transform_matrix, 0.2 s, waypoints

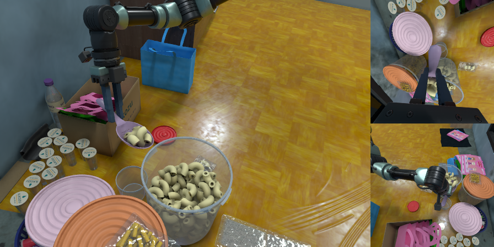R 586 110 317, 4 36 -93, -87 -44 -21, 18. Camera 656 654 800, -33 -65 -69, -91 40 7
matrix: 0.485 -0.873 0.043 0.586 -0.824 -0.441 0.355 0.110 -0.291 -0.208 -0.934 0.317; gripper: 0.018

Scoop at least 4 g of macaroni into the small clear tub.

matrix: 0.496 -0.866 0.064 0.615 -0.826 -0.447 0.343 0.084 -0.269 -0.223 -0.937 0.317; gripper: 0.008
